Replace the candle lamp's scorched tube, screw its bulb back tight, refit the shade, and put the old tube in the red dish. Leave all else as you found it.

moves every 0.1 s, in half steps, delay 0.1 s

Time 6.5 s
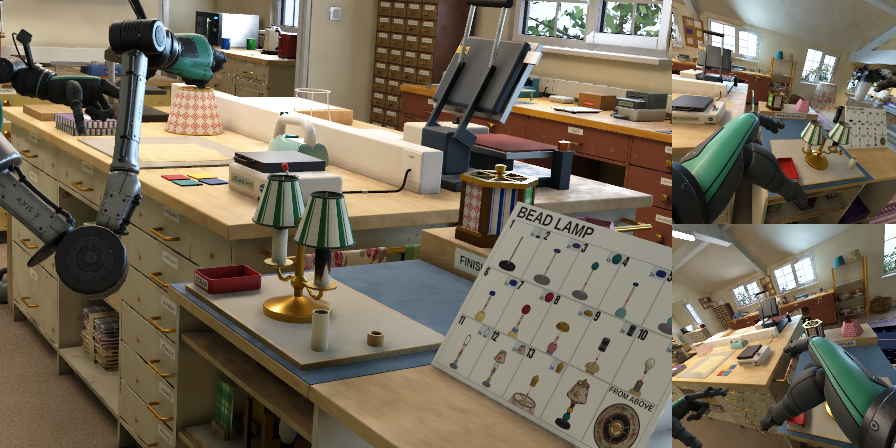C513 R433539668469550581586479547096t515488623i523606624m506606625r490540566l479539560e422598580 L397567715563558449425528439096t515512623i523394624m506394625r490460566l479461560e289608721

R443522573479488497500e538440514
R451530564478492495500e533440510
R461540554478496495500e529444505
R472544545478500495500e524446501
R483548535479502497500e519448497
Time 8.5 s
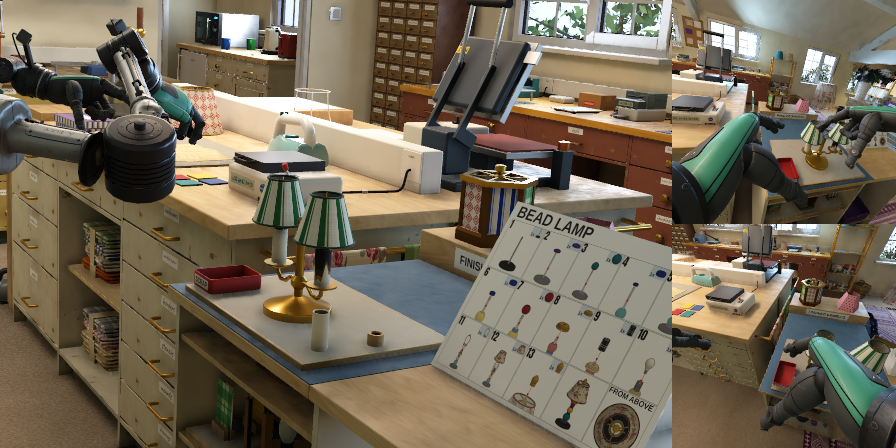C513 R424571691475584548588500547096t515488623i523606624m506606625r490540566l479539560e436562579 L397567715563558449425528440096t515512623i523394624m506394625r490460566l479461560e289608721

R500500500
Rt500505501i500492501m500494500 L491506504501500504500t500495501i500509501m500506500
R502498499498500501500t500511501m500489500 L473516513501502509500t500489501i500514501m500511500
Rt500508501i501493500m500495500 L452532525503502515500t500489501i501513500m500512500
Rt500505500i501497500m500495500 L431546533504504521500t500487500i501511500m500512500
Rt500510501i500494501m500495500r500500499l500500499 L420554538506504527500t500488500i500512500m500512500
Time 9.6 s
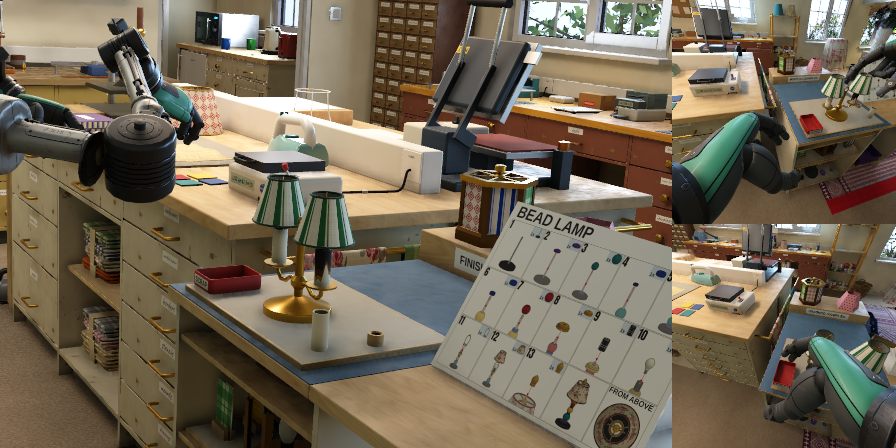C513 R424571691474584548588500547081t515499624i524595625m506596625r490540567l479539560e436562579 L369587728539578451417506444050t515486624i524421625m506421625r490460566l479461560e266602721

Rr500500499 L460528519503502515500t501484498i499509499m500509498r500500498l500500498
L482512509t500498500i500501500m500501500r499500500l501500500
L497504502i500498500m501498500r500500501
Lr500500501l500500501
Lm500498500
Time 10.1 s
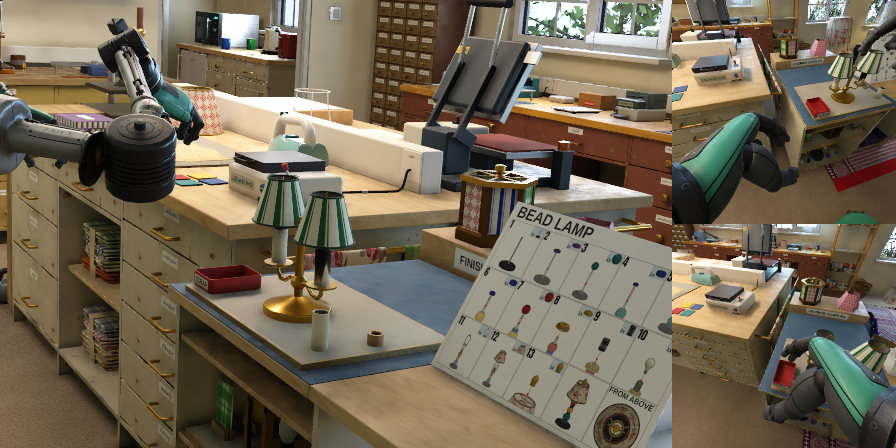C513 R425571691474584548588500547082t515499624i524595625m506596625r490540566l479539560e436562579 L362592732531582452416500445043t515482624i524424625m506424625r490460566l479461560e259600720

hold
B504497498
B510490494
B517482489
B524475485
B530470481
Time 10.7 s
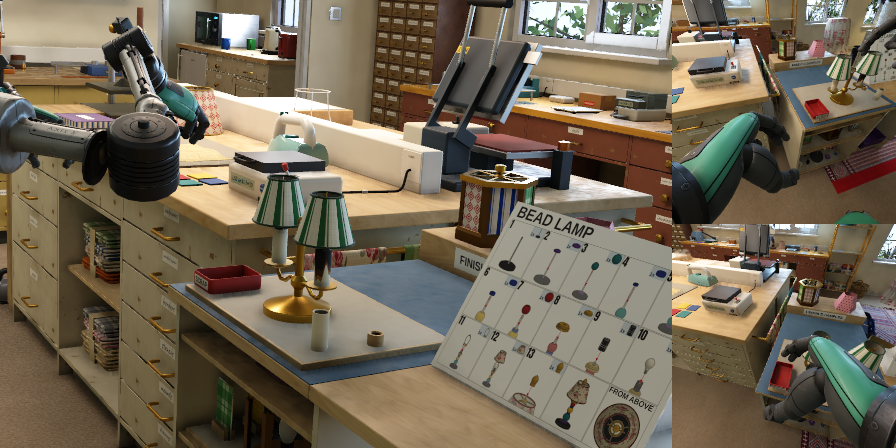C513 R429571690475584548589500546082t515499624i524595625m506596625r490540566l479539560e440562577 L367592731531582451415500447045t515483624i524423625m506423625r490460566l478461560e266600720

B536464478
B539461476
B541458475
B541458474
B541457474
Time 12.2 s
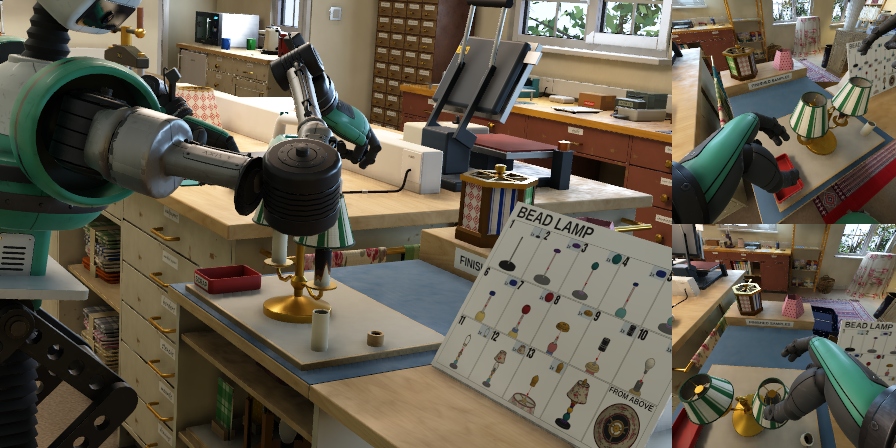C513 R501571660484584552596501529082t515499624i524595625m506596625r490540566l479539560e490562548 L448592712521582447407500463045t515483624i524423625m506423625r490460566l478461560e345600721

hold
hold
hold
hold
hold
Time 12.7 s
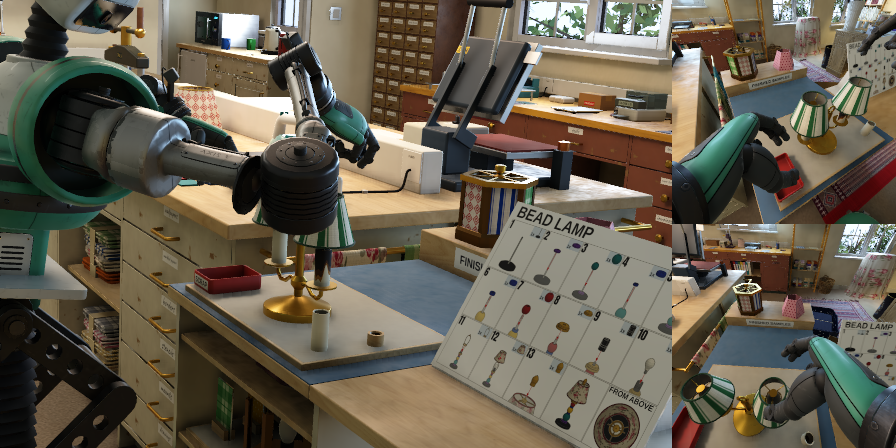C513 R501571660484584552596501528082t515499624i524595625m506596625r490540566l479539560e490562548 L448592713521582447407500463045t515483624i524423625m506423625r490460566l478461560e345600721

hold
R499516503
R499534506
R495556511
R493568512
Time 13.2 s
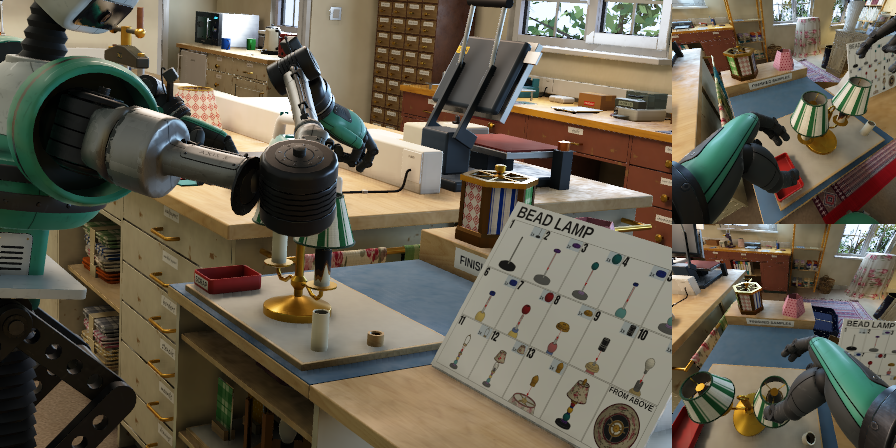C513 R501574661484584552596500528082t515499624i524595625m506596625r490540566l479539560e490563548 L448592713521582447407500463045t515483624i524423625m506423625r490460566l478461560e345600721

R494566509
R497556507502502499500
R499540506
R498530504
R498516501
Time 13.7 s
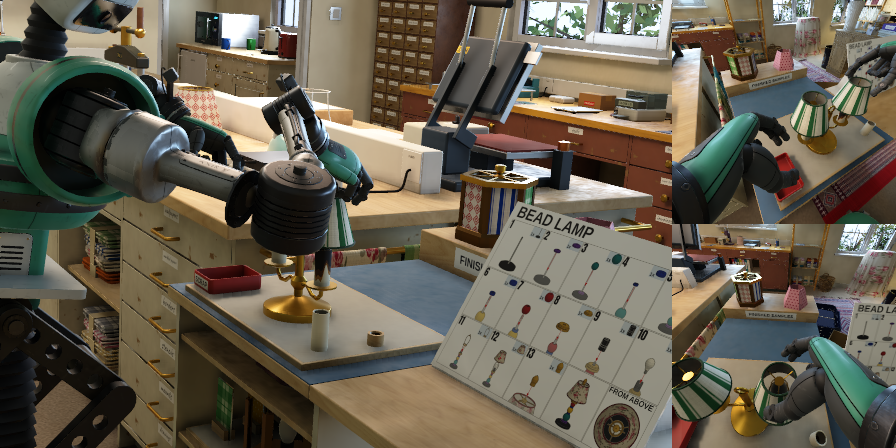C513 R500589663485584553596500528082t515499624i524595625m506596625r490540566l479539560e489569548 L448592713521582447407500463045t515483624i524423625m506423625r490460566l478461560e345600721

R498506501
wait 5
R500498500
hold
R500498500
hold
hold
Rt500506500i500494500m500495500
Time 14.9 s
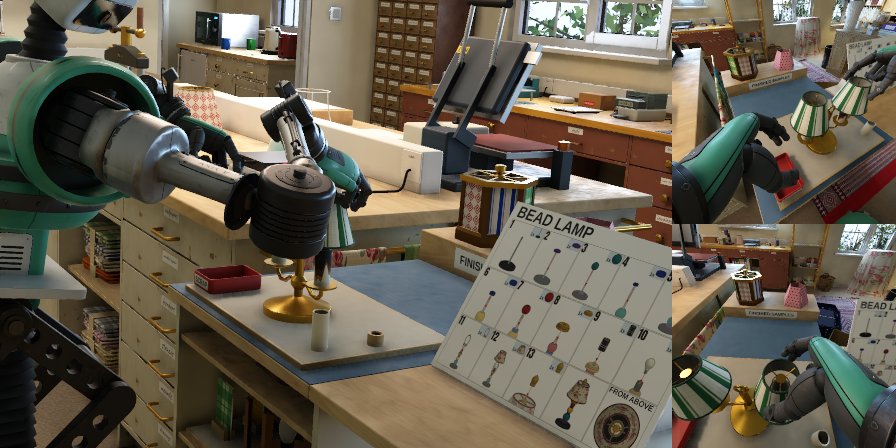C513 R499591664485584553596500528082t515499624i524595625m506596625r490540566l479539560e488570548 L448592713521582447407500463045t515483624i524423625m506423625r490460566l478461560e345600721

Rt500511500i500488500m500489500
Rt500512500i500487500m500488500
Rt500511500i500489500m500488500
Rt500499500i500499500m500501500
Rt500504500i499499500m500499499
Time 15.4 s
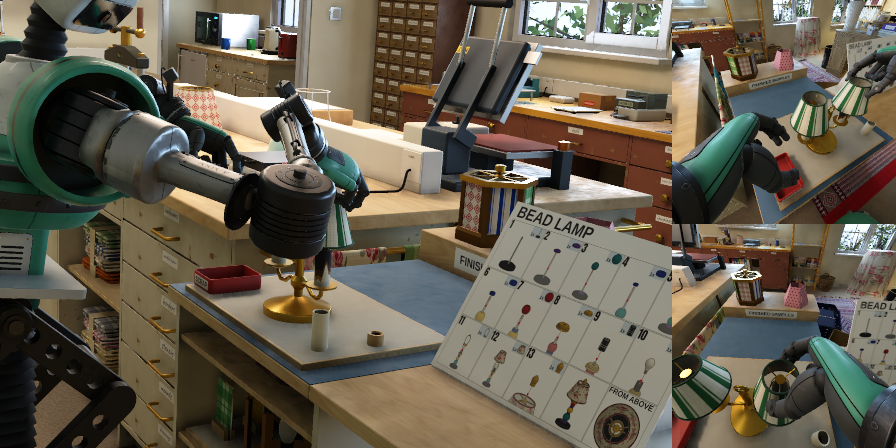C513 R499590664485584553596500528062t515507624i524582625m506586626r490540566l479539560e488570548 L448592713521582447407500463045t515483624i524423625m506423625r490460566l478461560e345600721

Rt500510500i499498500m500497499r500500498l500500498
Rt500513500i499495500m500494499r500500497
Rr500500497l501500497
Rt500512499i500494499m500493499r500500497
R500494500r500500497l501500497
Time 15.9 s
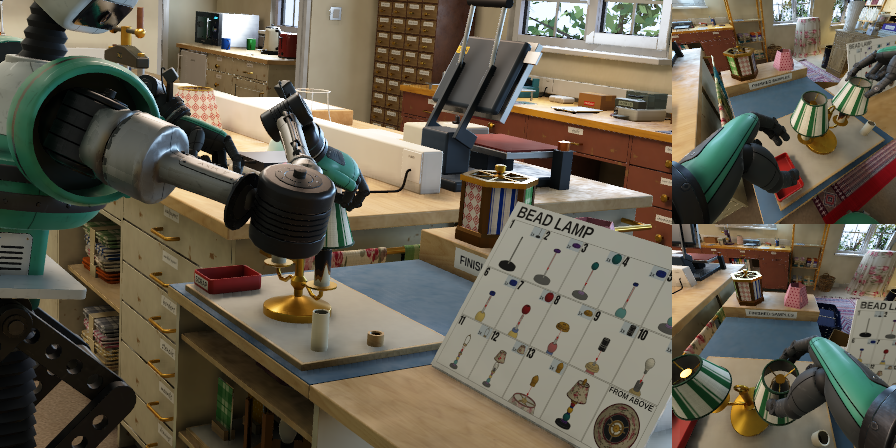C513 R499590664485584553596500528061t515508625i524583625m506586625r490540563l479539557e488570548 L448592713521582447407500463045t515483624i524423625m506423625r490460566l478461560e345600721

R500486500i500494500r500500497
R500460500r500500497l500500498
R500430500r500500497l500500498e510470512
R511410505500494500500e513462516
R529408512500486500500m500494500r499501498l500501498
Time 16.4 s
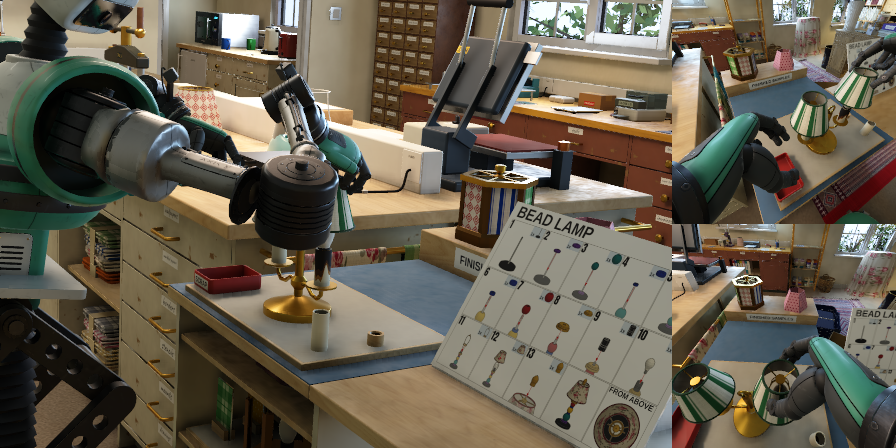C513 R500581664485584553596500528061t515508624i524582625m506586625r491539559l479539553e490567549 L448592713521582447407500463045t515483624i524423625m506423625r490460566l478461560e345600721

R564430525498472501500
R600464539498458501500
R617508547500452500500
R608548544502456499500r500502499l500501499
R576586531502470499500
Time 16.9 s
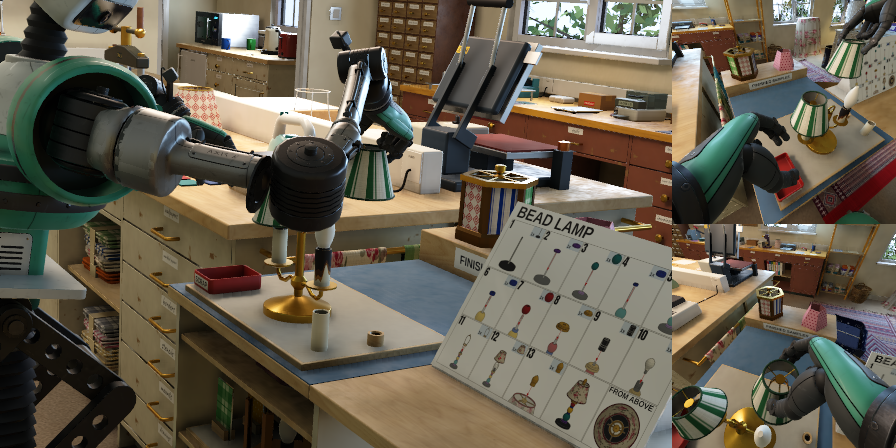C513 R519571671469584545583501555061t515508624i524582626m506586625r490540557l479540552e493563558 L448592713521582447407500463045t515483624i524423625m506423625r490460566l478461560e345600721

R536616515502486499500
R509636503e487548484
R499644498e484548479
R501642497e484548487
R499642498e482550495
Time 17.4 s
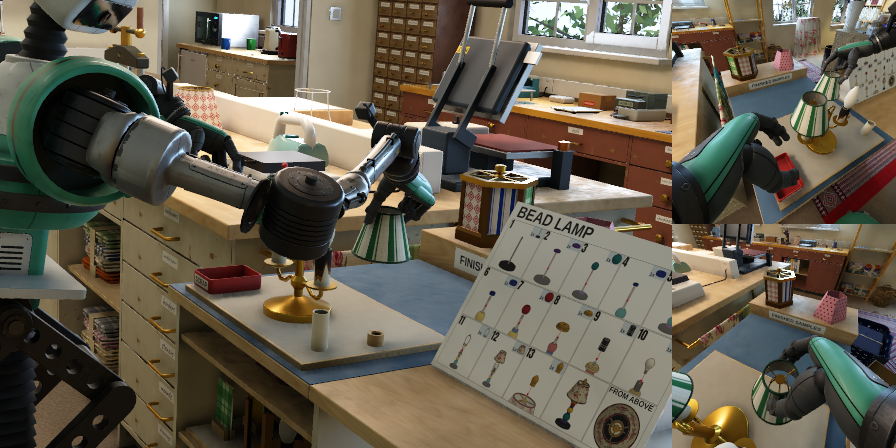C513 R526601674465584542577500563061t515508624i524582626m506586625r490542556l478541551e491574561 L448592713521582447407500463045t515483624i524423625m506423625r490460566l478461560e345600721

R500626500e484544501
R497600499
R499570498
R499542498
R500520500
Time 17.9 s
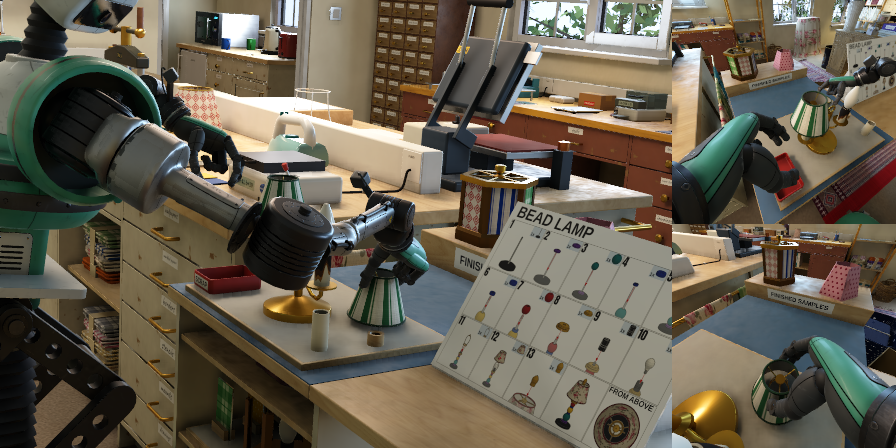C513 R526627674465584543578500563061t515508624i524582626m506586625r490542556l478541551e487584561 L448592713521582447407500463045t515483624i524423625m506423625r490460566l478461560e345600721

R500508500t502512499r500501499
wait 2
R502502499t500506500i499497500m500497500
R502500499t499500500i499500500m499500500
Rt500499500i500501500m500501500
R501496497t500499500i500502500m500502500
R499478498t500498500i500502500m500502500
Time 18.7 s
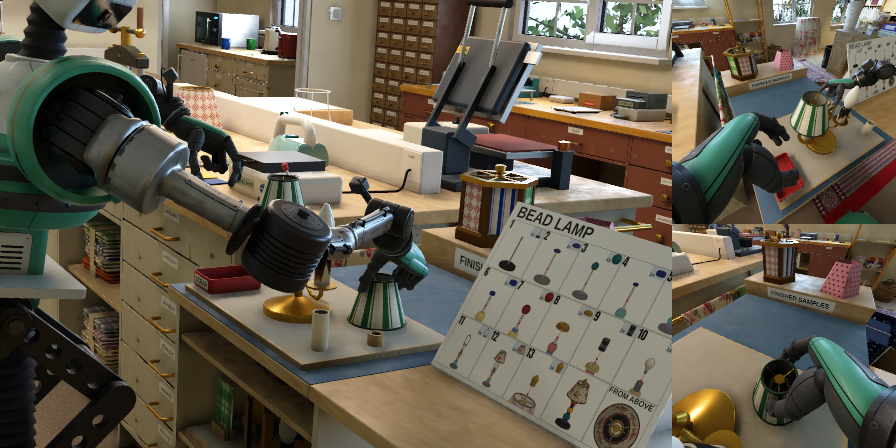C513 R526628674466584543578500563063t516507624i524583626m506586625r490543556l478541551e487585562 L448592713521582447407500463045t515483624i524423625m506423625r490460566l478461560e345600721

R500454500499502498500t500497500i500503500m500503500
R496426498494516499500t499495500i500508500m500506500r500499502l500500502
R488408493488534500500m500504500r500498506l500499503
R480402492483556499500r500499505l501498506
R476410489478574500500i499501500r500499503e518462524
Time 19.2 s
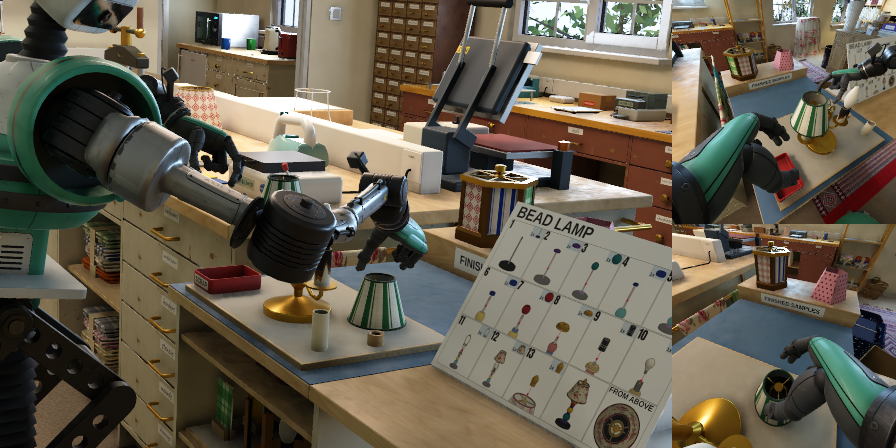C513 R525616673470585543584502554075t515502624i524591626m506592625r490541558l478541553e489580560 L448592713521582447407500463045t515483624i524423625m506423625r490460566l478461560e345600721

R475416488476586499500r500498503l500500503e519462554
R475418488474588498500r500498503l500500502e519460583
R472422490476588499500r500499503l500500502e513458607
R470430491475586502500e505454617
R467444493476578504500r500501501e499438608
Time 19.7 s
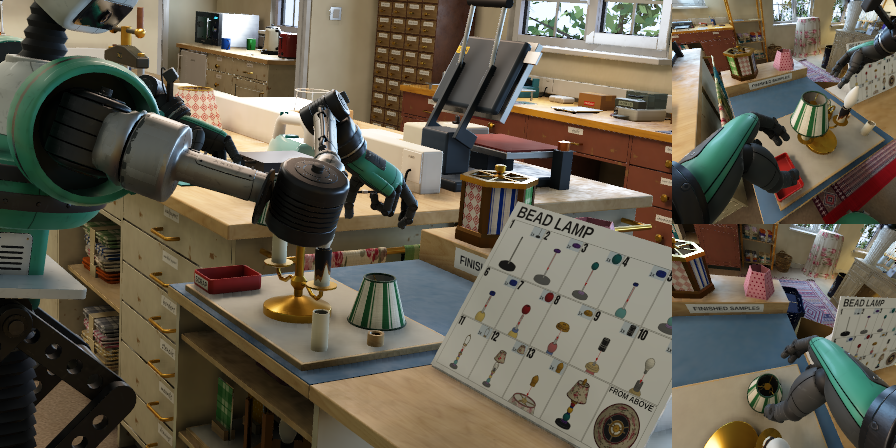C513 R521595670499593536599506487076t515501624i523592626m506592625r490539564l478539558e493571573 L448592713521582447407500463045t515483624i524423625m506423625r490460566l478461560e345600721

R465458494478570507500r500501501l500500501e498392585
R462468494479568509500r500501501e489348570
R459472489480576513500e467326570
R452480486481584515500e446348578 Le500498500
R445490486483588518500e435386576
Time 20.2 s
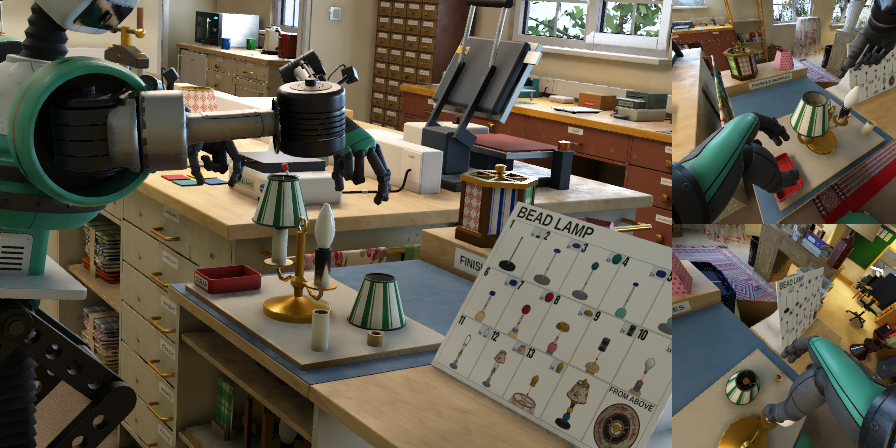C513 R512585668510598515571504429076t515501624i523592626m506592625r490540566l478539560e491543594 L448592713521582447407500463045t515483624i524423625m506423625r490460566l478461560e345600721

R443498487487584520500e439424571
R451500491490570518500e449452550
R465500494493550514500e465476535
R481502496e483490521
hold
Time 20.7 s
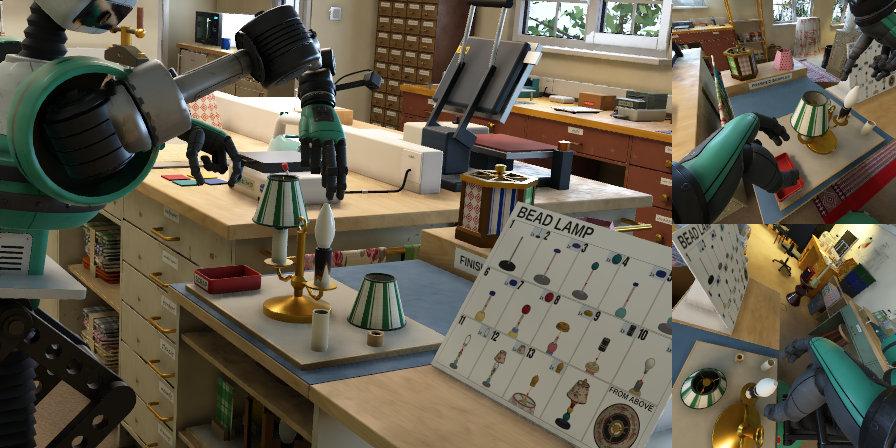C513 R500584664502600500514500401076t515501624i523592626m506592625r490540566l478539560e478524609 L448592713521582446407500463045t515483624i524423625m506423625r490460566l478461560e345600721

R498500501501500502500
hold
R500500500
hold
hold
hold
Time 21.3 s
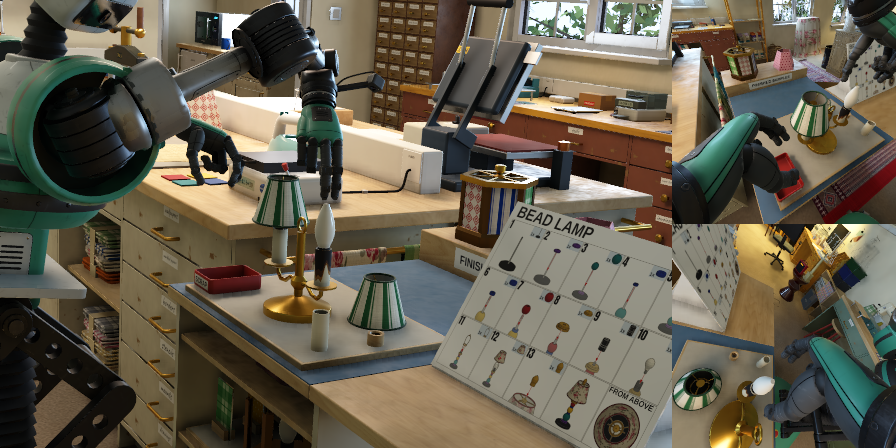C513 R499584664500600500511500401076t515501624i523592626m506592625r490540566l478539560e478524610 L448592713521582447407500463045t515483624i524423625m506423625r490460566l478461560e344600721

hold
hold
R499502498
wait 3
R500528500t500506500i500497500m500496500
R503554501t500511500i500491500m500490500
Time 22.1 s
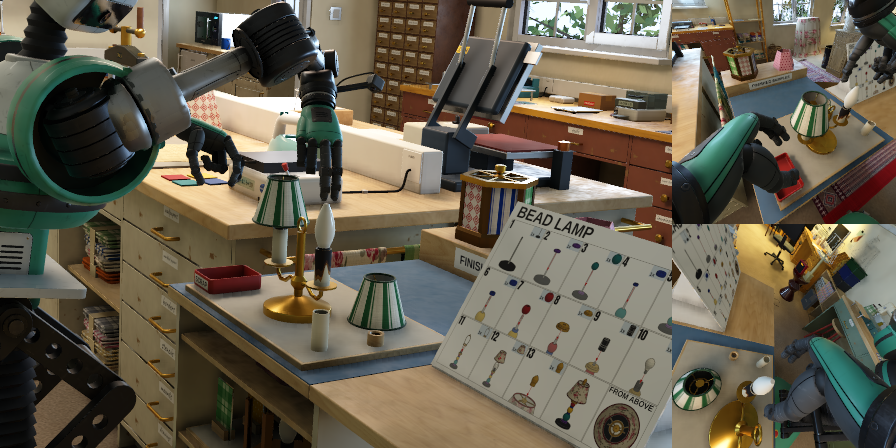C513 R499584664500600500511500401076t515501624i523592626m506592625r490540566l478539560e478524609 L448592713521582447407500463045t515483624i524423625m506423625r490460566l478461560e345600721

R503568501t500513500i500489500m500488500
R503558501t500512500i500489500m500488500
R500550500t500501500i500501500m500499500
R499542498t500505500i500499500m500498500r500500499l501500499
R499526498500500500500t500502500i500495500m500497500r500500501l501500500
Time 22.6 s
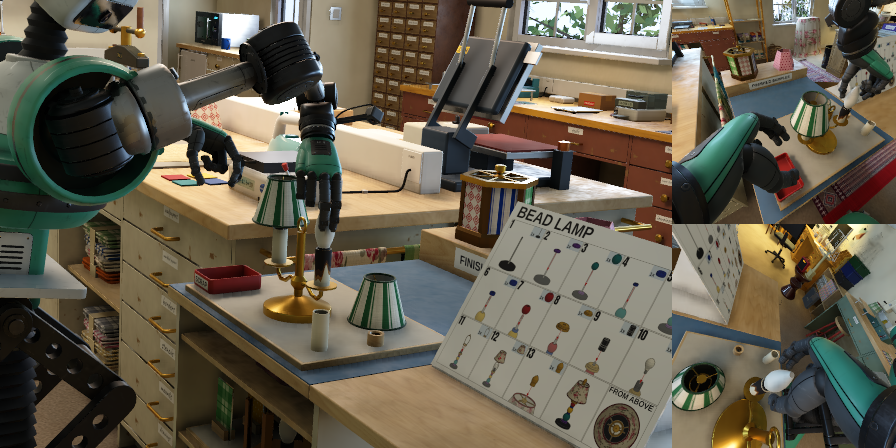C513 R500599664500600500511500401051t515514624i523582626m506580625r490540566l478539560e480530611 L448592713521582447407500463045t515483624i524423625m506423625r490460566l478461560e345600721

R500510500t500504500i500496500r500500501
Ri500496500
Rt500504499i500498499m500498499r500500499
Rt499500500i500498500m500499500r499500500
Rt500503500i500494500m500495500
R503498501t500508500i500489500m500489500
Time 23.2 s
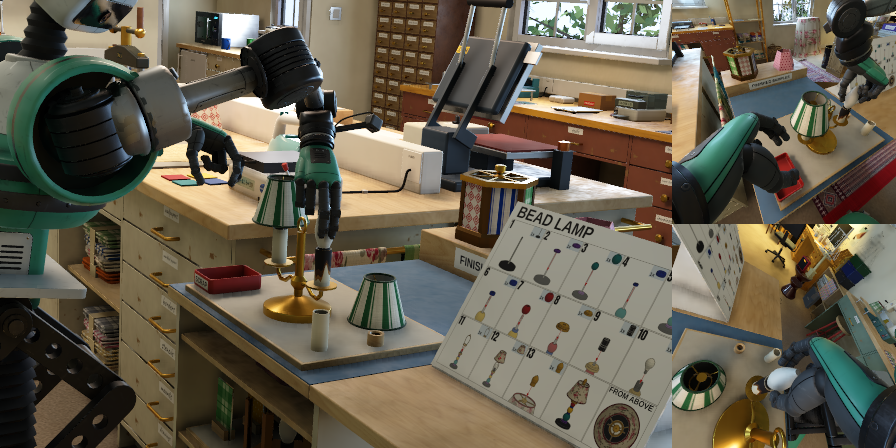C513 R500602664500600500511500401041t515520624i523575625m506575625r490540566l479539560e480532611 L448592713521582447407500463045t515483624i524423625m506423625r490460566l478461560e345600721

Rt500511500i500488500m500489500
Rt500509500i500494500m500495500
Rt501500500i500499500
Rt501506498i499497498m500496498r500500498l500500499
Rt501509497i499495498m500494497r501500497l500500497
hold
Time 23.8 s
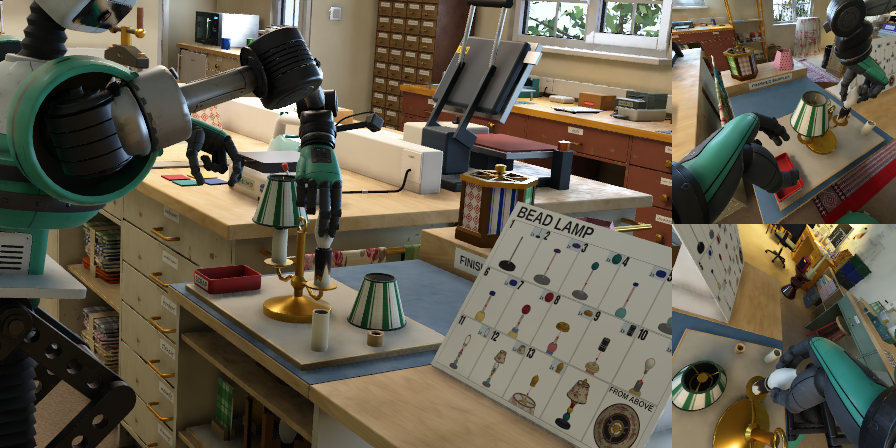C513 R500602664500600500511500401026t515526624i523566625m506566625r490540565l479540559e480532611 L448592713521582447407500463045t515483624i524423625m506423625r490460566l478461560e344600721

Rt501511498i500494499m500493498r500500497l501500497
Rr500500497
R500500500500488500500r500500497l501501498
R500500500500466500500r500500497l500500498e498482494
R498500501500436500500
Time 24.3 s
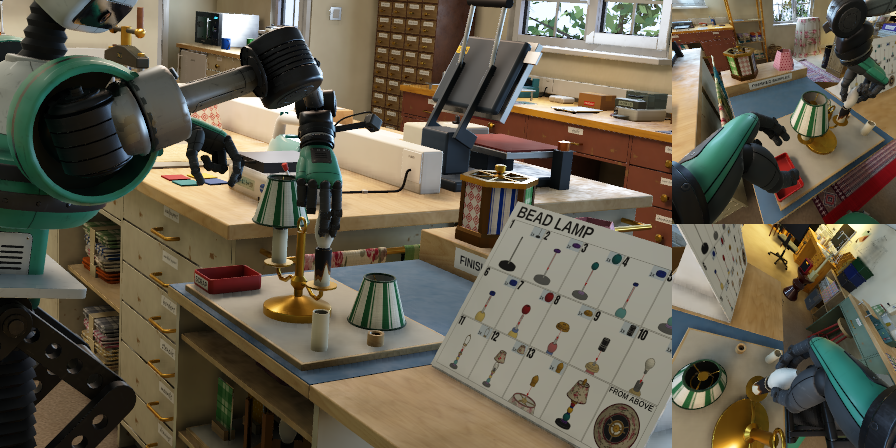C513 R500602664500600500516500401024t516526624i524565625m506566625r490540561l479540555e480532611 L448592713521582447407500463045t515483624i524423625m506423625r490460566l478461560e344600721

R501498502500406500500r500501497l500500498
R501498502500388500500t498511497l500501498e510456446
R501498502500380500500t498512496i498493498m500493497l500501498
R500500500499380498500t499514496m500491497r499501499e514462424
R500498500499380498500t500515496l500501499
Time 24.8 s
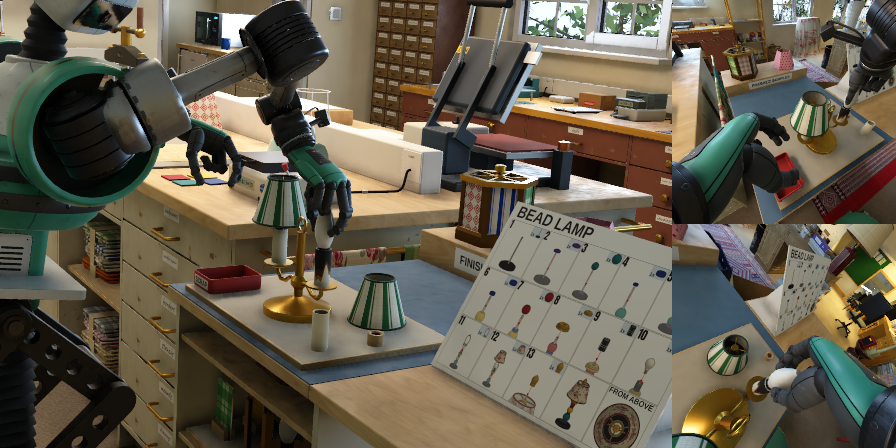C513 R500602665499600500586501448024t515526624i524564625m506566625r491541557l478541552e482523601 L448592713521582446407500463045t515483624i524423625m506423625r490460566l478461560e345600721

R499498498500380500500r499501499e519482401
R501498497498380501500r500501499
R501498497500380500500e518510392
R501500497500380500500
R501498497500388500500
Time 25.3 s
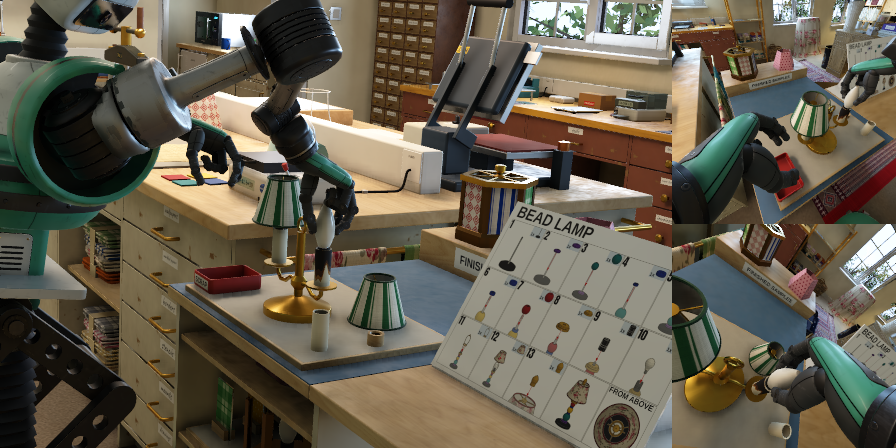C513 R499601665500600500588501548024t515526624i524564625m506565625r490542556l478542551e486520576 L448592713521582446407500463045t515483624i524423625m506423625r490460566l478461560e345600721

R503500498500402500500e509530434
R503500498500414500500
R504500499500418500500e513546465
R504500499501420502500e522578471
R504500499499422503500e524596482 Le500502500
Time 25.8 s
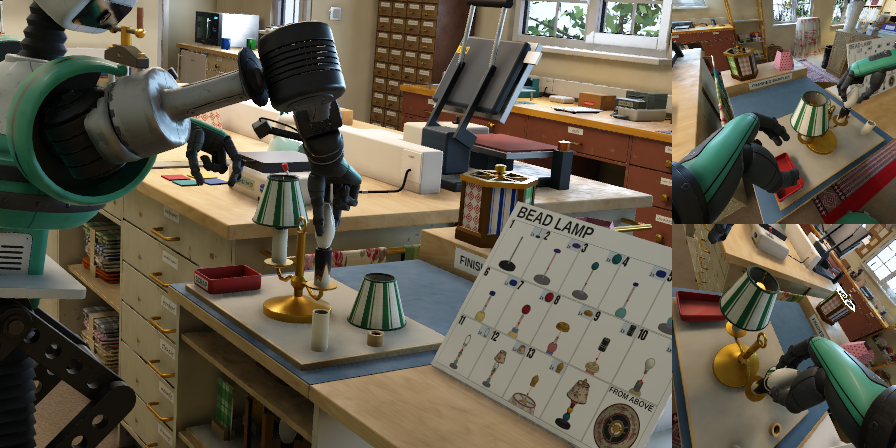C513 R499601665501600499524500597024t516526624i524564625m506565626r490542556l478542551e489528561 L447592713521582447407500463045t515483624i524423625m506423625r490460566l478461560e345600721

R504500499499416503500e524604503
R504500499498406501500e520602527
R504502499499396503500
R504502499498388504500
R504500499498382504500
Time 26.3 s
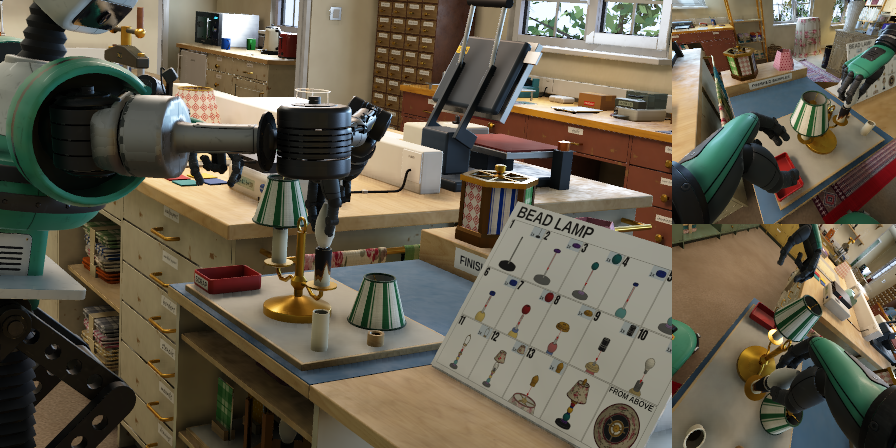C513 R499601664501600500448501585023t517526624i524565625m506565626r490542556l478542551e494550563 L447592713521582447407500463045t515483624i524423625m506423625r490460566l478461560e345600721

R503500501498378504500e495512620
R501502502497378502500t497514496i499492498r500501500e485494627
R501500502497378502500
R501500502497382502500e467490620
R501500502497386502500
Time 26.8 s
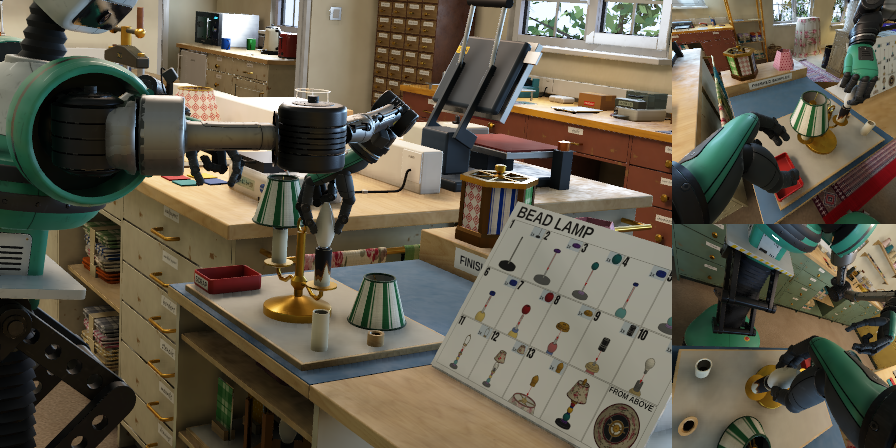C513 R500601664500600501400500498023t516527624i524565625m506566626r490543556l478542551e493553590 L447592712521582447407500463045t515483624i524423625m506423625r490460566l478461560e345600721

R499500503497392499500e459464587
R498500501497402499500e460442570
R498500501497416499500e463438553
R498500501497448499500
R498500501497478499500
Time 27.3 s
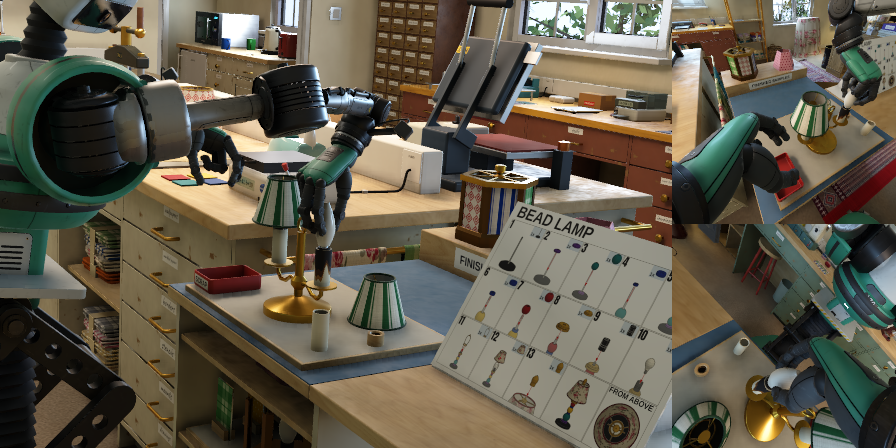C513 R500601664500600501434500425023t515527624i524565625m506566626r490543556l478542551e484543609 L448592713521582447407500463045t515483624i524423625m506423625r490460566l478461560e345600721

R498500501498496501500
hold
Rt499511497i499494498
Rt499506499i499497500m500496499
R498498501t500501500i499500500m500499500
Rt500499500i500501500m500501500
R498496501t500499500i500502500m500502500
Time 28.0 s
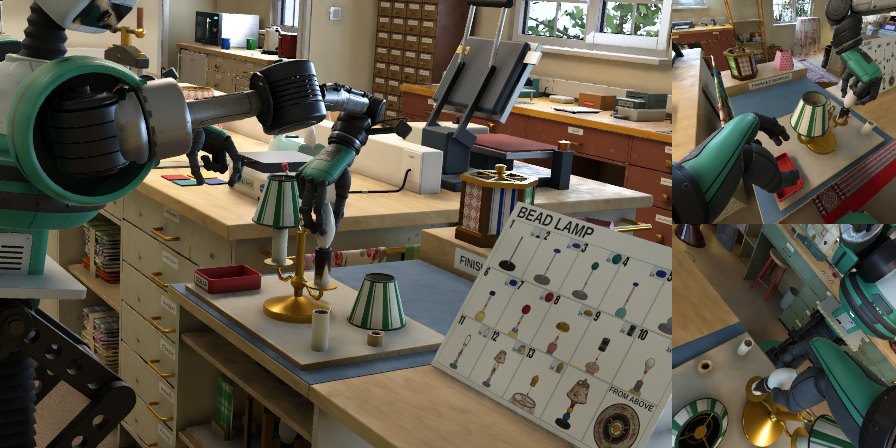C513 R500601664500600500437500422026t515525624i524565626m506567626r490543556l478542551e483542611 L448592713521582447407500463045t515483624i524423625m506423625r490460566l478461560e345600721

R498496501500510500500t500498500i500502500m500502500
R500498500500528500500t500498500i500502500m500503500e503496493
R500502500500558500500t500494500i500508500m500506500r500499502l500499501
R502502499500590500500t500496500i500508499r500498506l501498505
R502500499502612499500t500497500i500505499r500499505l500499504e537496425
